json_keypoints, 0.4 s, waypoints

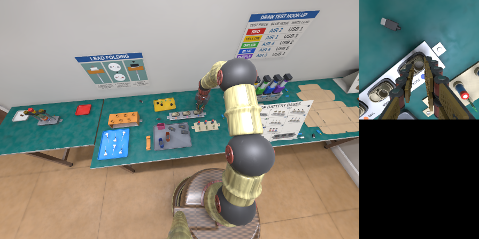R 650 39 60, 0 0 -100, -49 -87 0, 18. Base. Camera 46 192 930, 51 0 -86, 1 -100 0
{"arm": {"points": [649.7, 39.1, 179.8, 659.6, 55.9, 59.8, 640.7, 22.7, 59.7]}, "base": [0.0, 0.0, 0.000]}

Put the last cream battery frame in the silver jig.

{"arm": {"points": [649.7, 38.5, 178.1, 663.2, 62.3, 58.2, 636.9, 16.0, 57.9]}, "base": [0.2, 0.2, 0.000]}
